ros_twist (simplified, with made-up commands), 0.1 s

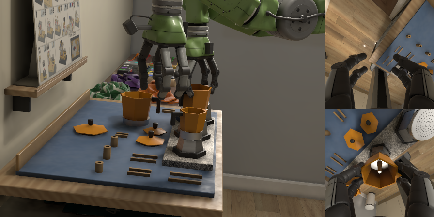R 373 7 996, -8 7 -99, -65 -76 0, 65, tips 19 -41 146, 18 40 146, -18 41 146, -18 -41 146. L 438 400 1085, 0 0 -100, 57 -82 0, 61, tips 18 38 146, 18 -38 147, -18 -38 147, -18 38 147. Base. Camera 343 1446 1329, 8 -96 -26, -99 -10 8

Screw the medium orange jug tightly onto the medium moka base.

right_twist: {linear: {x: 0.001, y: 0.000, z: -0.027}, angular: {x: 0.00, y: 0.00, z: 0.00}}
right_gripper: {position: 0.051}
right_thumb: {thumb_x: 0.000, thumb_y: 0.000, thumb_z: 0.000}
right_index: {index_x: 0.000, index_y: 0.000, index_z: 0.000}
right_middle: {middle_x: 0.000, middle_y: 0.000, middle_z: 0.000}
right_ring: {ring_x: 0.000, ring_y: 0.000, ring_z: 0.000}
left_twist: {linear: {x: 0.000, y: 0.000, z: 0.000}, angular: {x: 0.00, y: 0.00, z: 0.00}}
left_gripper: {position: 0.060}
left_thumb: {thumb_x: 0.000, thumb_y: 0.000, thumb_z: 0.000}
left_index: {index_x: 0.000, index_y: 0.000, index_z: 0.000}
left_middle: {middle_x: 0.000, middle_y: 0.000, middle_z: 0.000}
left_ring: {ring_x: 0.000, ring_y: 0.000, ring_z: 0.000}
cmd_vel: {linear: {x: 0.000, y: 0.000}, angular: {z: 0.00}}
